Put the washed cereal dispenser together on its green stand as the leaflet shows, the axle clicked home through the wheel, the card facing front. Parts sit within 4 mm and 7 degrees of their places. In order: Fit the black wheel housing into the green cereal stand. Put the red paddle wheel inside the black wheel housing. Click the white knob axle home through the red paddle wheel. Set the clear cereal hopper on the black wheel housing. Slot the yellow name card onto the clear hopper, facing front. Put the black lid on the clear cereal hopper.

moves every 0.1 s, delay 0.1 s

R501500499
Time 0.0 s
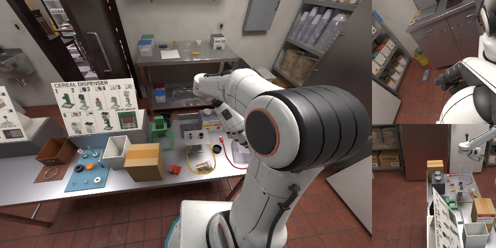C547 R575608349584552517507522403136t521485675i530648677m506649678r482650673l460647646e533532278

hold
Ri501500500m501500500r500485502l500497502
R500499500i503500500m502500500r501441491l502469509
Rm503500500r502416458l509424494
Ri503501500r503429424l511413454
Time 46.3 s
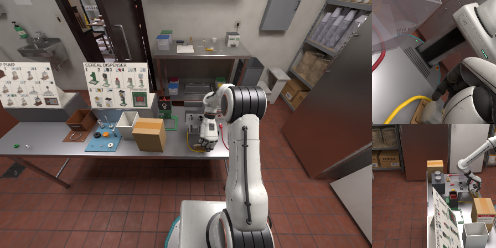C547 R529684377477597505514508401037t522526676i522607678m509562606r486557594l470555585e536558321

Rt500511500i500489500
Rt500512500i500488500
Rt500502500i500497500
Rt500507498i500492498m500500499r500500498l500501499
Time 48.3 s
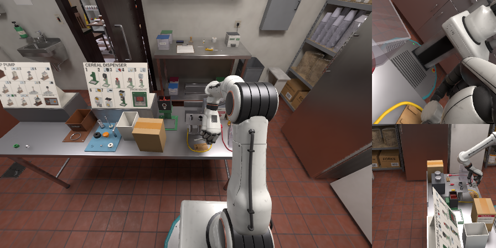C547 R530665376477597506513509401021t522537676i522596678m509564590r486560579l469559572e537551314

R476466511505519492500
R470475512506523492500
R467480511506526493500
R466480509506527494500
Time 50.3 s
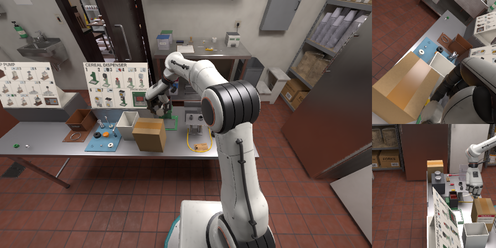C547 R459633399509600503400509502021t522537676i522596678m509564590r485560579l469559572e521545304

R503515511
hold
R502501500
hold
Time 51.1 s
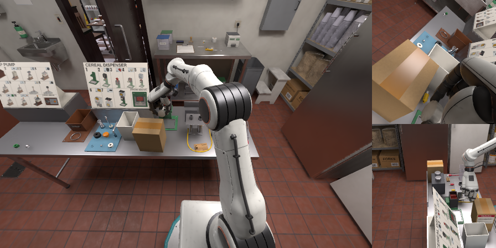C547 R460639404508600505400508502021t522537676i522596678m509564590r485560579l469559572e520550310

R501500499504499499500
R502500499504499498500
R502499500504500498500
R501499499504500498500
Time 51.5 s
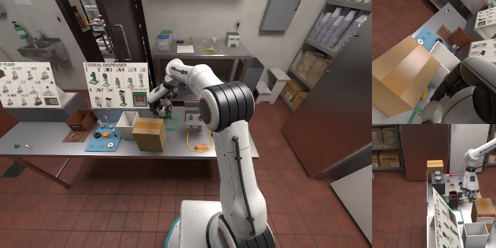C547 R460639404511599510401511502021t522537676i522596678m509564590r485560579l469559572e520548308

R501501499504500498500
R501500499504500499500
R501500500504500499500
R502500501504500499500
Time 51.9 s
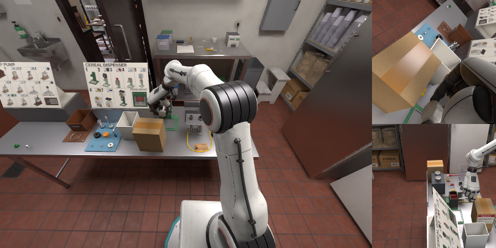C547 R460640405513598516401513503021t522537676i522596678m509564590r485560579l469559572e520546305

R501500503
R501500504502500500500
R501500504
R501499504501500500500
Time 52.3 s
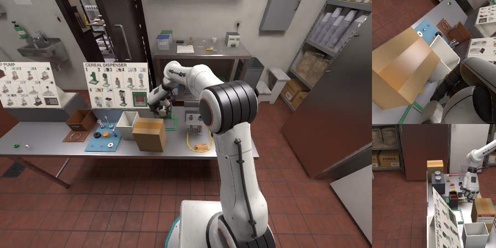C547 R460640407514597519401514503021t522537676i522596678m509564590r485560579l469559572e520546305

R501499502
hold
hold
hold
R501499502501500500500
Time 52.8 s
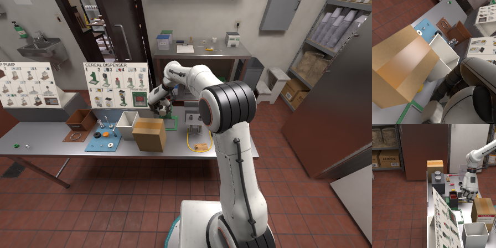C547 R460641408514597520401514503021t522537676i522596678m509564590r485560579l469559572e519546305

R501500505
R502500508501500500500
R502499509
R501499510
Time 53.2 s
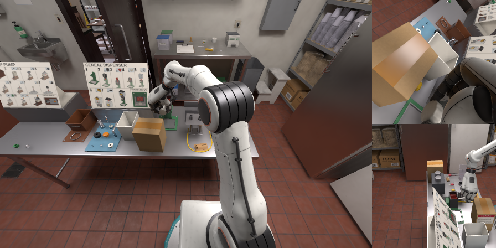C547 R461641410514597521401514504021t522537676i522596678m509564590r485560579l469559572e519547307

R501500511
R501499511501500501500
R501499509
R501498506501500502500
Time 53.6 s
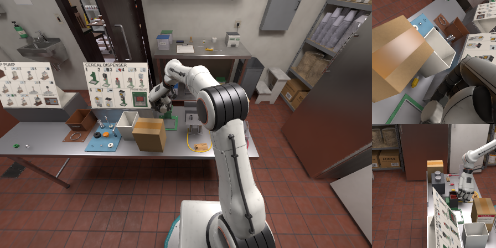C547 R461641415514597521401514504021t522537676i522596678m509564590r485560579l469559572e519551310

R502499505500500503500
R502499504500500503500
R502499504501500503500
R501498505
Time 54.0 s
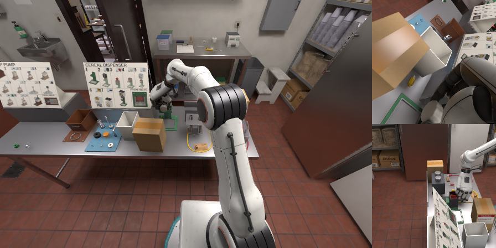C547 R461641418511597521401510503021t522537676i522596678m509564590r485560579l469559572e519552313

R501499505500500501500
R501499504
R501499504
hold
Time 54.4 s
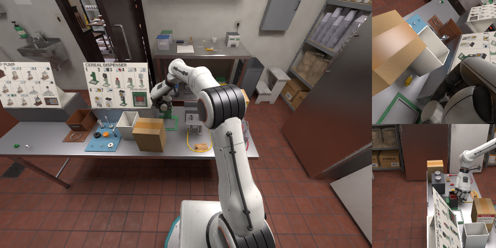C547 R461641421509597522400508503021t522537676i522596678m509564590r485560579l469559572e519554314

hold
hold
hold
R501499499
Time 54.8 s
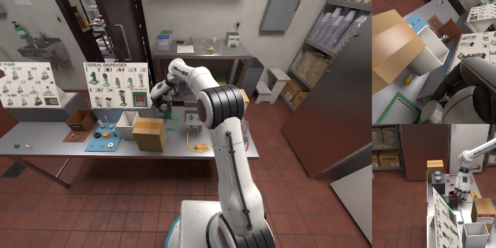C547 R461641421509597522400508503021t522537676i522596678m509564590r485560579l469559572e519554315

R501500497
R501500495501500500500
R501500495
R501500496501500500500
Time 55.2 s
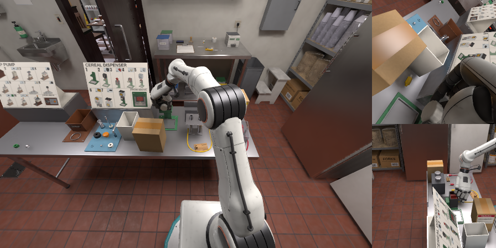C547 R461641420509597522400508503021t522537676i522596678m509564590r485560579l469559572e519553314

hold
hold
hold
R501499500t501515497i502485497
R501499501t500501500i500499500
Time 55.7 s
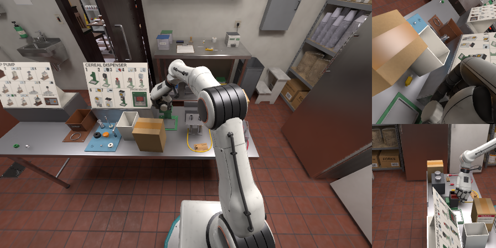C547 R461641420509597523400509503021t522537676i522596678m509564590r485560579l469559572e520552313

R501499501t500499500i500501500
R501499500t500499500i500502500
Rt500499500i500502500
R501498499t500498500i500502500
R501497499501500500500t500490500i500508500m500499506r500500504l501498504
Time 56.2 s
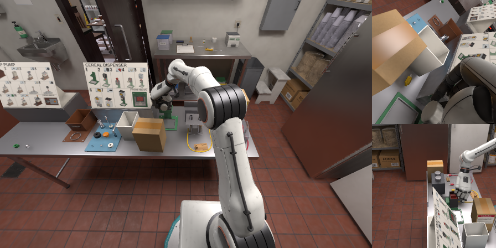C547 R461641420509597523400509503026t521534676i522599678m509564590r485560579l469559572e519553313

R500495499m500499508r500498505
R500489496t500493500m500500508r500498510l501497508
R500480494t500498500m500500508l500499505
R499471492m500499507
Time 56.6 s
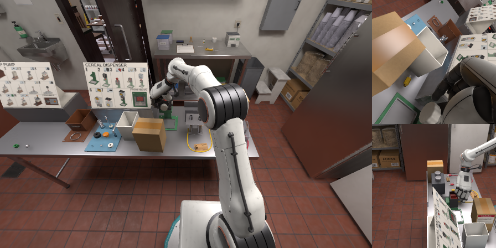C547 R461638420509597524400509503038t521525676i522607678m509563598r486558587l469556578e520552312

R498468492m500499506r500500503l501500502
R498471493i500501500r500500503l501500502
R499478494r500500503l501500502
R500488496l500500503
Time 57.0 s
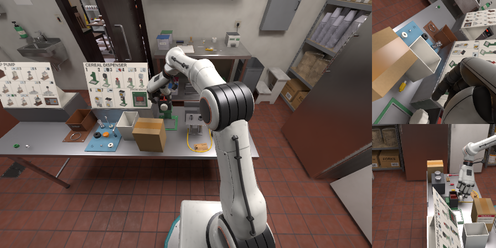C547 R459626417509597524400508503038t521525676i522607678m509562605r486558592l469556582e520548308

Rr500499501
hold
Rl501499501
hold
Rt500496501i500506501m499500506
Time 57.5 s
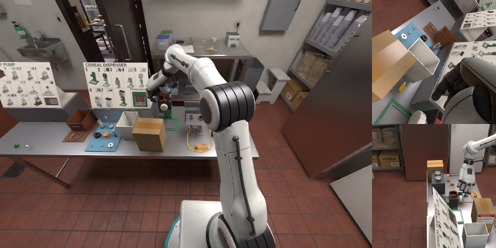C547 R459624416509597524400508503038t521525676i522608678m509562605r486557594l469556585e520548308

Rt500484503i504518503m498507532
Rt501475502i506532501m498539562
Rt500466498i510531498m499575563
Rt500475496i505517497m502570537
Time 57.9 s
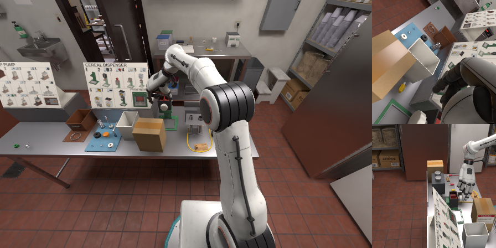C547 R459624416509597524400508503082t522505679i527634680m507582656r486557594l470555585e520548308

Ri506510498m502545511
Rm502521500
hold
Rm500506499
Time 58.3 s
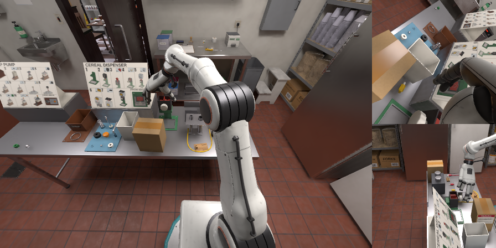C547 R459624416509597524400508503136t521485675i534648677m509646678r486557594l470555585e520548308

hold
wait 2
R493494503502501503500t500508501i500497500m500497500
R484488507504502507500i500495500m500495500
R476480510506503510500t500506501i500497500m500495500
